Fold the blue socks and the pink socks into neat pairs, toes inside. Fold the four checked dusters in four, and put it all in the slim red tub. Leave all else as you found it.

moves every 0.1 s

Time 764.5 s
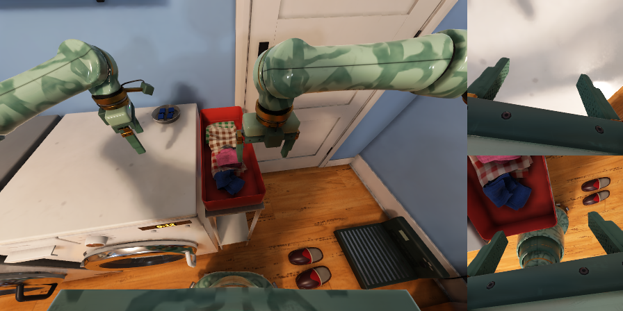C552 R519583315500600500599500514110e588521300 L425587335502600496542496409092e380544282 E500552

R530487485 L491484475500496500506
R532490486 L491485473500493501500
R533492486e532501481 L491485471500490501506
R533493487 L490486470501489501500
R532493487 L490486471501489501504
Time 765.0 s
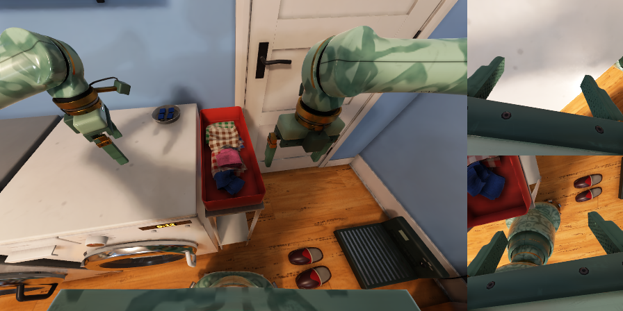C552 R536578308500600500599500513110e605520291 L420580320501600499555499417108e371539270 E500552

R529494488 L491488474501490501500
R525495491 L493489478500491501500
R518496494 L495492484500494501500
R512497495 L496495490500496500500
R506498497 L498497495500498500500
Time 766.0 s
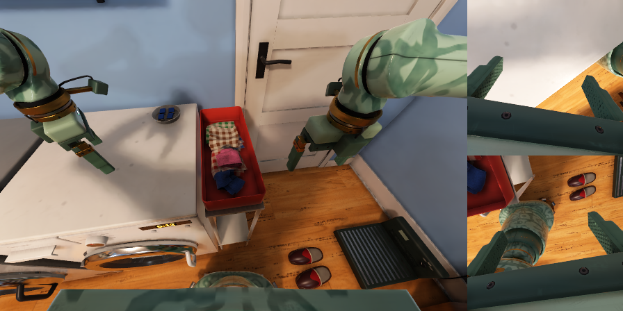C552 R546576304500600500599500514110e615520281 L417576311500600500565500424108e366535261 E500552

R500500499500500500500
hold
hold
R500499500
hold
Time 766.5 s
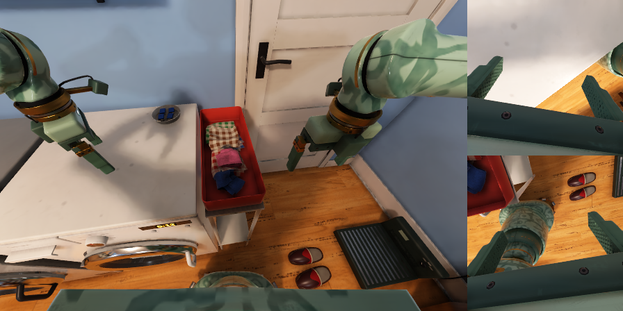C552 R546576304500600500599500514110e615520281 L417576311500600500565500424108e366535261 E500552

hold
hold
hold
hold
hold
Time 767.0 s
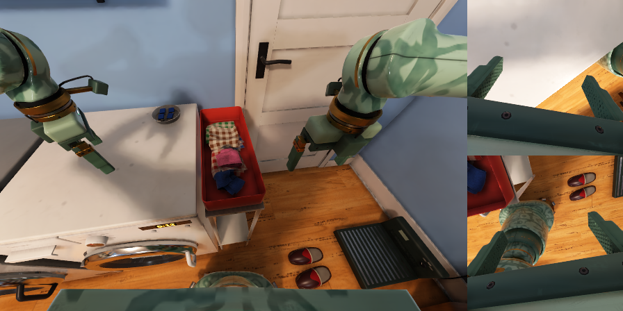C552 R546576304500600500599500514110e615520281 L417576311500600500565500424108e366535261 E500552

done
